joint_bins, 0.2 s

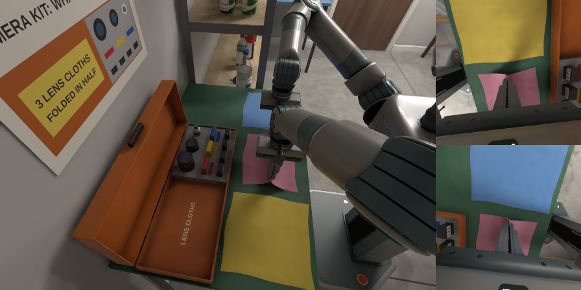R joints 125 36 -108 129 -65 75 -5, 435 -138 853, 0 2 -100, -100 0 0, 3. L joints 140 20 -126 125 -53 56 -12, 438 74 854, 0 -2 -100, 100 0 0, 2. Torso joints 461. Base. Camera 535 512 1503, 12 -64 -76, -99 -17 -2

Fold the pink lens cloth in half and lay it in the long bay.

134 128 130 124 135 131 124 6 133 129 130 124 136 134 122 6 128 128 128 128
